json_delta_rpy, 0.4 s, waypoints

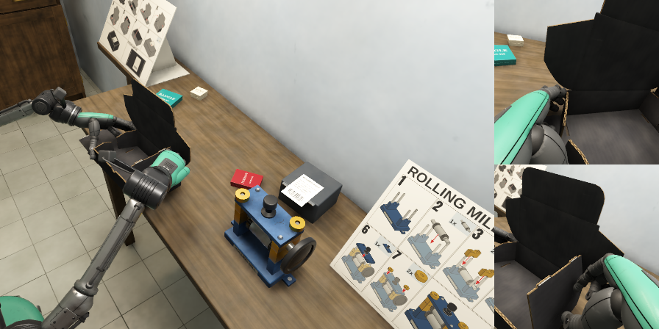R 638 -138 914, 5 48 -88, 89 37 26, 18, tips 15 23 125, 14 70 126, 6 43 74, -10 40 66, -22 39 60. L 618 79 856, 7 -79 -61, -100 -10 1, 96, tips 14 27 114, 21 -122 114, 4 -122 116, -12 -117 116, -24 -78 111. Base. Camera 377 -726 1559, 49 53 -69, 78 -62 7

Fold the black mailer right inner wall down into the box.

{"right": {"position": {"x": -0.3, "y": 7.4, "z": -6.1}, "rotation": {"roll": -2.3, "pitch": -7.9, "yaw": 16.5}, "thumb": {"thumb_x": 0.3, "thumb_y": 0.1, "thumb_z": -0.5}, "index": {"index_x": 0.8, "index_y": -0.1, "index_z": -0.6}, "middle": {"middle_x": -0.1, "middle_y": 0.0, "middle_z": 0.1}, "ring": {"ring_x": 0.0, "ring_y": 0.0, "ring_z": -0.8}, "little": {"little_x": 0.2, "little_y": 0.0, "little_z": 0.1}}, "left": {"position": {"x": -0.8, "y": -1.2, "z": -4.8}, "rotation": {"roll": -0.4, "pitch": 0.9, "yaw": 0.1}, "thumb": {"thumb_x": 0.0, "thumb_y": -0.8, "thumb_z": 0.4}, "index": {"index_x": 0.5, "index_y": 1.4, "index_z": 0.8}, "middle": {"middle_x": 0.0, "middle_y": -0.1, "middle_z": 0.0}, "ring": {"ring_x": -0.1, "ring_y": 0.0, "ring_z": 0.1}, "little": {"little_x": -1.1, "little_y": -5.9, "little_z": -2.0}}, "base": {"forward": -0.1, "left": 0.1, "turn_left": 0.0}}
